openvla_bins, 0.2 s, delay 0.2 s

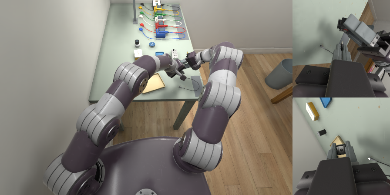R 211 -201 871, -70 15 70, 65 56 52, 25. L 210 -150 824, 57 7 82, 71 -56 -44, 6. Camera 740, 0 -52 -86

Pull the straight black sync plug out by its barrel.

128 128 128 128 128 128 39 128 128 128 128 128 128 0
